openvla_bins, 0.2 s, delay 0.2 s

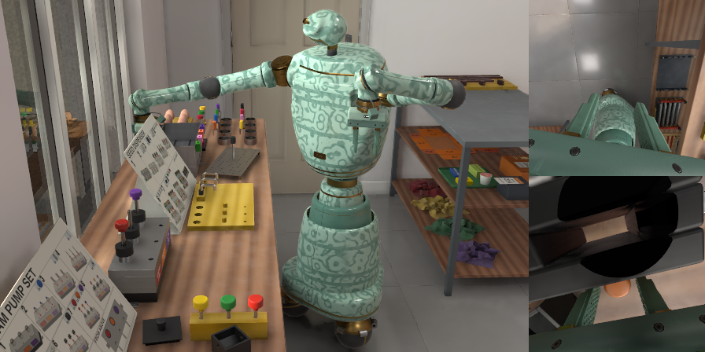R -488 -110 2426, 3 93 37, -1 37 -93, 47. L 300 -81 1747, 0 93 38, -97 -8 21, 47. Base. Camera 807, 0 -93 -37

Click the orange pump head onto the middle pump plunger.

129 128 128 128 128 128 17 128 128 128 128 128 128 110 128 128 128
